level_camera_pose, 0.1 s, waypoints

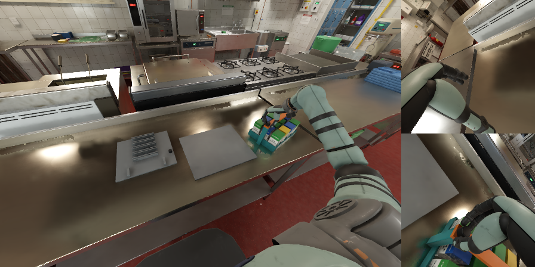R 341 416 494, 5 100 -7, -53 9 84, 22, tips 13 21 105, 18 55 105, 3 56 105. L -612 232 89, 0 100 0, 88 0 -47, 81, tips 13 10 103, 18 -89 104, 3 -90 105. Base. Head -22 41. Camera 568, 2 71 71, 100 -3 0
R585604373505600493447509584022t500500500i500500500m500500500 L347558272500600500588500453081t500500500i500500500m500500500 B500500500 E500500

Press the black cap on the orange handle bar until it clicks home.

R586600373504600493447508584022i500501500m500501501 L347558272500600500587500452081 B500501500 E501500
